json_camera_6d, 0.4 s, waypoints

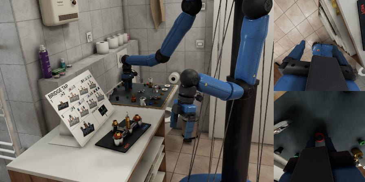R -63 -19 1910, 7 93 35, 57 -33 75, 35. L 182 163 1051, -11 96 27, -44 -29 85, 94. Base. Camera 1564, -7 -93 -36
{"right": {"position": [-0.063, -0.019, 1.910], "rotation": [-0.818, -0.153, 0.554, 0.571, -0.327, 0.753], "gripper": 0.035}, "left": {"position": [0.182, 0.163, 1.051], "rotation": [-0.890, 0.024, -0.455, -0.442, -0.293, 0.848], "gripper": 0.094}, "base": [0.000, 0.000, 0.000]}

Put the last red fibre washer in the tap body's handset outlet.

{"right": {"position": [-0.070, -0.026, 1.829], "rotation": [-0.879, -0.118, 0.463, 0.473, -0.343, 0.811], "gripper": 0.030}, "left": {"position": [0.183, 0.163, 1.050], "rotation": [-0.890, 0.024, -0.455, -0.442, -0.293, 0.848], "gripper": 0.094}, "base": [0.000, 0.000, 0.000]}
